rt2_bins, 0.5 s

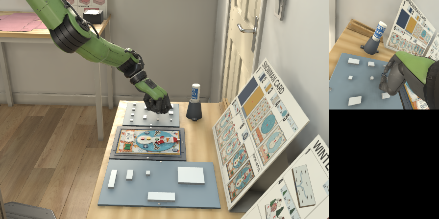R 260 -588 16, 1 -8 -100, -25 -96 8, 4, tips 18 33 106, 18 60 108, 7 44 66, -10 42 58. Base. Camera -914 -907 645, 87 22 -45, 25 -97 2

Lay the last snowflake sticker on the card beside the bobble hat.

0 128 128 131 126 127 129 252 128 128 128 128 128 128 128 128 128 128 128 128 129 128 128
